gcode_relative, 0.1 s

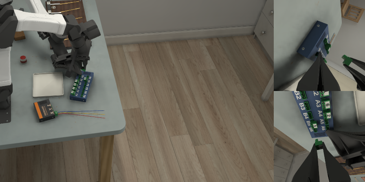R 407 -221 95, 22 28 -93, -93 35 -11, 14. L 397 -191 36, 29 -83 -47, 23 -42 88, 0. Camera 279 -1362 1248, 21 63 -75, 97 -22 9

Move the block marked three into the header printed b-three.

T1 G91 G1 X-1.9 Y-7.7 Z-3.6 A-0.3 B1.4 C0.2 S4.0
